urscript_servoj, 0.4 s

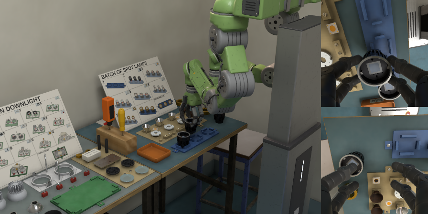R joints -2 -44 77 70 134 129 46, 391 -186 116, 0 0 -100, 0 100 0, 58, tips 18 -37 147, 18 37 147, -18 37 147, -18 -37 147. L joints -32 -33 68 67 45 -127 64, 372 17 98, 1 1 -100, -97 23 -1, 41, tips 19 28 146, 18 -28 146, -18 -28 146, -18 29 146. Torso joints 792. Base. Camera -807 1558 995, 61 -69 -39, -75 -66 0
servoj([-0.0397, -0.7718, 1.3490, 1.2157, 2.3331, 2.2505, 0.8025]) # right
rq_move(138) # right
set_thumb([0.018, -0.037, 0.147]) # right
set_index([0.018, 0.037, 0.147]) # right
set_middle([-0.018, 0.037, 0.147]) # right
set_ring([-0.018, -0.037, 0.147]) # right
servoj([-0.5623, -0.5767, 1.1926, 1.1666, 0.7774, -2.2211, 1.1200]) # left
rq_move(173) # left
set_thumb([0.019, 0.028, 0.146]) # left
set_index([0.018, -0.028, 0.146]) # left
set_middle([-0.018, -0.028, 0.146]) # left
set_ring([-0.018, 0.029, 0.146]) # left
set_torso([0.792])
set_base([0.000, 0.000, 0.0000])

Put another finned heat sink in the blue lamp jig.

servoj([-0.0396, -0.7707, 1.3480, 1.2155, 2.3340, 2.2495, 0.8031]) # right
rq_move(136) # right
servoj([-0.6275, -0.6154, 1.1905, 1.1838, 0.7653, -2.1881, 1.1579]) # left
rq_move(203) # left
set_thumb([0.019, 0.017, 0.142]) # left
set_index([0.018, -0.010, 0.140]) # left
set_middle([-0.018, -0.011, 0.140]) # left
set_ring([-0.018, 0.010, 0.141]) # left
